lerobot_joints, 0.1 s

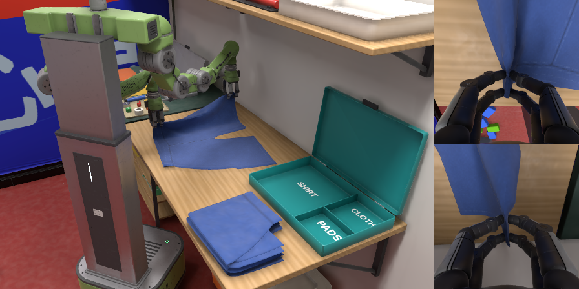R joints 11 32 36 41 126 141 69, 632 -304 126, 0 0 -100, 70 72 1, 0, tips 19 -8 143, 18 7 142, -18 7 143, -18 -7 143. L joints -48 -42 81 71 124 143 -142, 296 -41 69, 0 0 -100, -69 -72 0, 2, tips 18 10 144, 18 -8 143, -18 -9 143, -18 9 143. Torso joints 674. Base. Camera -1218 -955 920, 81 32 -48, 36 -93 -1
{"right_j1.pos": 11.0, "right_j2.pos": 32.3, "right_j3.pos": 36.1, "right_j4.pos": 41.3, "right_j5.pos": 125.7, "right_j6.pos": 140.8, "right_j7.pos": 68.6, "right_grip.pos": 0, "right_thumb_x.pos": 18.6, "right_thumb_y.pos": -8.5, "right_thumb_z.pos": 143.0, "right_index_x.pos": 18.4, "right_index_y.pos": 7.4, "right_index_z.pos": 142.3, "right_middle_x.pos": -18.4, "right_middle_y.pos": 7.5, "right_middle_z.pos": 142.7, "right_ring_x.pos": -18.4, "right_ring_y.pos": -7.1, "right_ring_z.pos": 142.7, "left_j1.pos": -47.9, "left_j2.pos": -42.4, "left_j3.pos": 81.5, "left_j4.pos": 71.4, "left_j5.pos": 124.3, "left_j6.pos": 142.6, "left_j7.pos": -141.7, "left_grip.pos": 1, "left_thumb_x.pos": 18.2, "left_thumb_y.pos": 10.1, "left_thumb_z.pos": 143.6, "left_index_x.pos": 18.4, "left_index_y.pos": -7.7, "left_index_z.pos": 142.7, "left_middle_x.pos": -18.4, "left_middle_y.pos": -8.8, "left_middle_z.pos": 143.2, "left_ring_x.pos": -18.4, "left_ring_y.pos": 8.6, "left_ring_z.pos": 142.9, "t1.pos": 674.4, "forward.pos": 0.0, "left.pos": 0.0, "turn_left.pos": 0.0}

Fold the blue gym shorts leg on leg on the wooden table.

{"right_j1.pos": 11.9, "right_j2.pos": 30.6, "right_j3.pos": 41.3, "right_j4.pos": 39.5, "right_j5.pos": 122.0, "right_j6.pos": 145.6, "right_j7.pos": 63.1, "right_grip.pos": 0, "right_thumb_x.pos": 18.6, "right_thumb_y.pos": 17.4, "right_thumb_z.pos": 126.9, "right_index_x.pos": 18.4, "right_index_y.pos": -28.7, "right_index_z.pos": 116.3, "right_middle_x.pos": -18.4, "right_middle_y.pos": -29.5, "right_middle_z.pos": 116.3, "right_ring_x.pos": -18.4, "right_ring_y.pos": 29.0, "right_ring_z.pos": 117.0, "left_j1.pos": -49.0, "left_j2.pos": -43.0, "left_j3.pos": 83.5, "left_j4.pos": 70.9, "left_j5.pos": 122.8, "left_j6.pos": 144.7, "left_j7.pos": -141.4, "left_grip.pos": 0, "left_thumb_x.pos": 18.3, "left_thumb_y.pos": -16.8, "left_thumb_z.pos": 127.3, "left_index_x.pos": 18.4, "left_index_y.pos": 29.2, "left_index_z.pos": 116.4, "left_middle_x.pos": -18.4, "left_middle_y.pos": 29.2, "left_middle_z.pos": 116.1, "left_ring_x.pos": -18.4, "left_ring_y.pos": -29.3, "left_ring_z.pos": 115.9, "t1.pos": 674.4, "forward.pos": 0.0, "left.pos": 0.1, "turn_left.pos": 0.0}
